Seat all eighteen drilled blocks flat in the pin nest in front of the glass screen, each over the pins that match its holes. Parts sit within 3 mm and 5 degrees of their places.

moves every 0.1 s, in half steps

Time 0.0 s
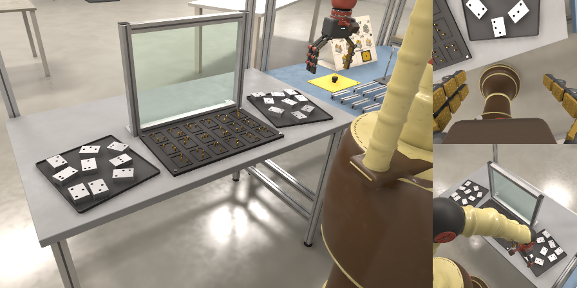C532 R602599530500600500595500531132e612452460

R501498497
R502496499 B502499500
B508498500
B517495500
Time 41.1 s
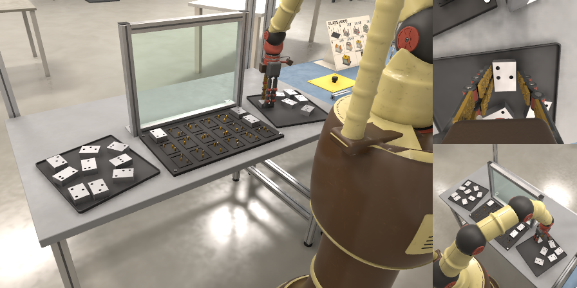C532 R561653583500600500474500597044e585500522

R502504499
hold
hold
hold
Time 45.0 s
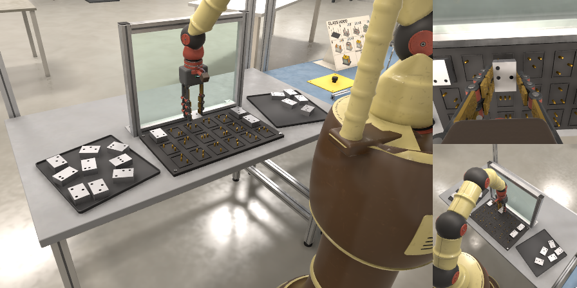C532 R483642525500600501583499556041e542493485

hold
hold
R503496498
hold
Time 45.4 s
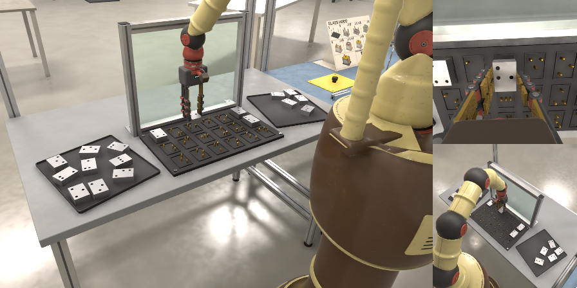C532 R483642525500600501583500556041e542494485

R501504497498500501500
R503512498
R504520500
R502520499
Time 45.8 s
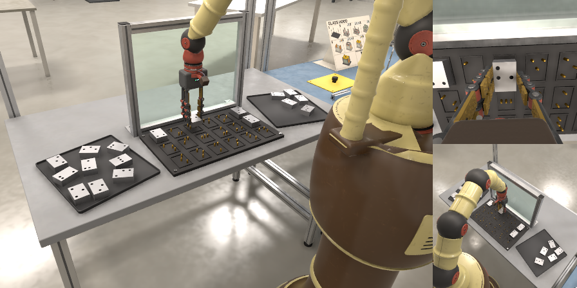C532 R483646525500600500583500556041e541496486

R502518499
R503518498
R503516498
R503514498
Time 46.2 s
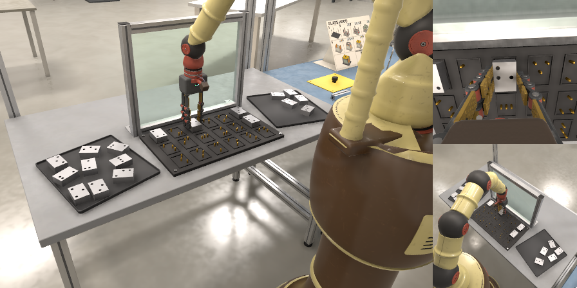C532 R483650525499600500583500556041e540499487

hold
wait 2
R503498498500500500515
R503498498500500500511
hold
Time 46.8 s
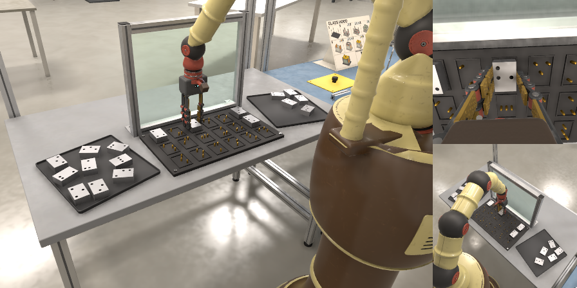C532 R483651525500600500583500556042e539500487

hold
hold
hold
R502484499
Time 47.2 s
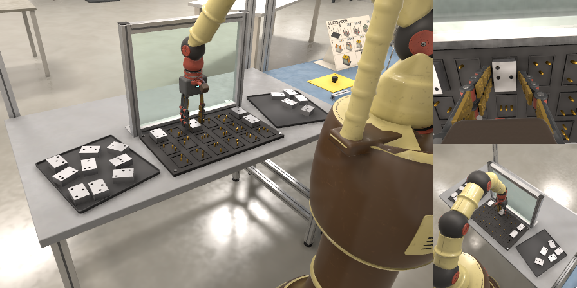C532 R483651525500600500583500556052e539500487

R504462500
R523448507500512500500
R559450520500532500500
R595466533500550500500
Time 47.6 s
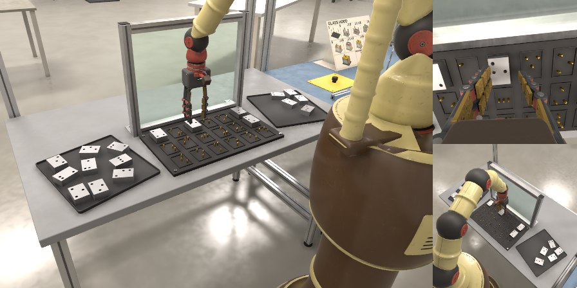C532 R488643527500600500588500548052e544493487

R613482543500560500500
R619494549500564500500
R619498551499564498500
R618498554499564498500
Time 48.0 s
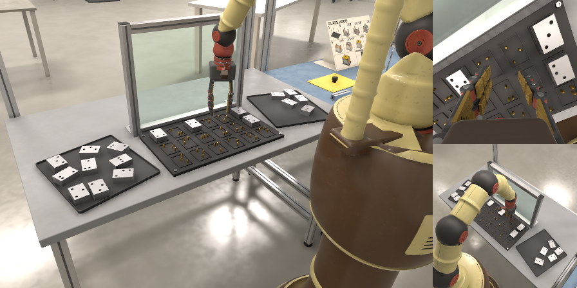C532 R511642537499600500600501506052e556487494

R616496558500564500500
R615496561502564499500
R611496566501562497500
R606496573501562497500
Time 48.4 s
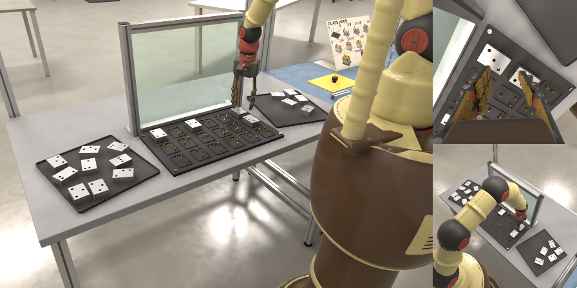C532 R534641550499600500592501462052e569485502

R601496581499564498500
R597496586502564499500
R593498590501564497500
R587496595501562497500
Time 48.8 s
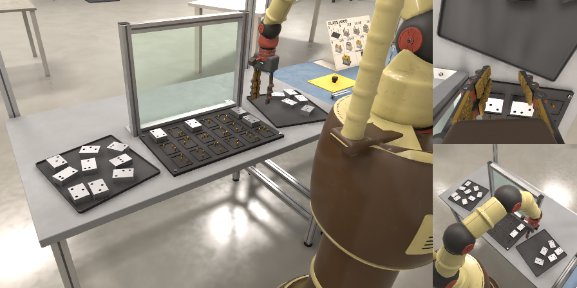C532 R554641567499600500566500425052e581487511

R581496601502564499500
R574496605502564499500
R571498607502564499500
R561500606502558499500
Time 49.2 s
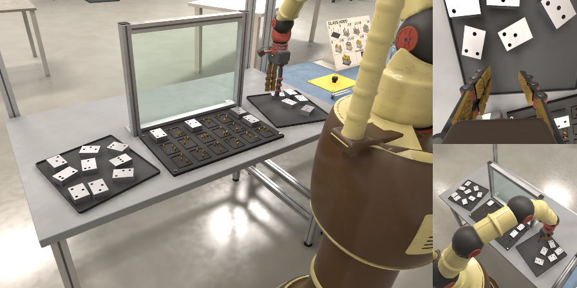C532 R569641588500600499527499404052e591494521

R549506594502548499500
R533512573502532499500
R519518547502516499500
R509516523
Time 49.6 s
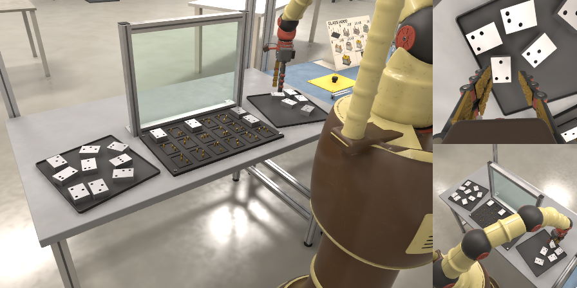C532 R577644604500600499501499400052e596504529

hold
hold
hold
hold
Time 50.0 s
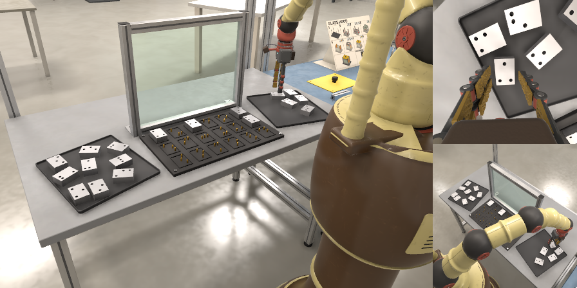C532 R577645605500600500501500400052e596505529

hold
R499500498
hold
hold
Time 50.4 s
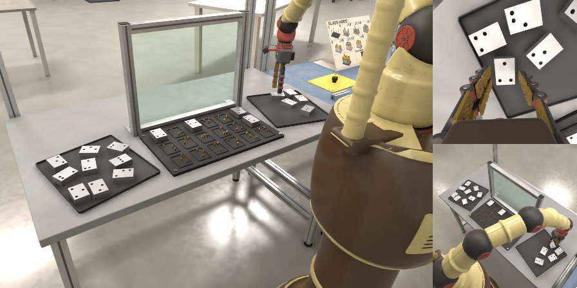C532 R576646605500600500502500400052e595506529

Re497500514
hold
R503498498
R503504498500498500500
